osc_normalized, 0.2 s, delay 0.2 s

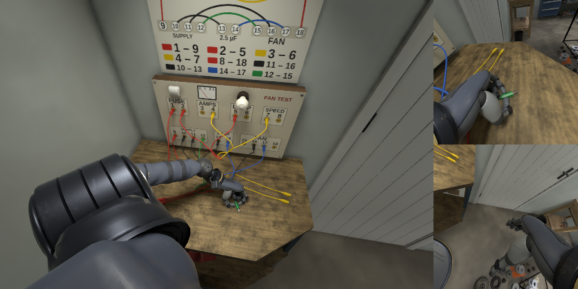R 360 -193 160, -14 -6 -99, 98 10 -14, 96, tips 15 -12 123, 21 106 124, 4 106 125, -13 107 122, -28 104 102. L 402 285 -4, -19 -43 -88, -91 41 0, 1, tips 18 -34 105, 19 -58 107, 7 -43 72, -10 -40 64, -21 -39 58. Base. Head 49 46. Camera 103 61 728, 46 53 -72, 76 -65 0

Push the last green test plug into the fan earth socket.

[0.000, 0.000, 0.000, 0.000, 0.000, 0.000, -1.00, 0.000, 0.000, 0.000, 0.000, 0.000, 0.000, 0.000, 0.000, 0.000, 0.000, 0.000, 0.000, 0.000, 0.000, 0.000, -0.001, 0.001, 0.168, 0.000, 0.000, 0.000, 1.00, 0.000, 0.000, 0.000, 0.000, 0.001, 0.001, 0.000, 0.000, -0.010, 0.000, 0.000, -0.010, -0.004, -0.002, -0.015, 0.000, 0.000, 0.000, 0.000, 0.000]
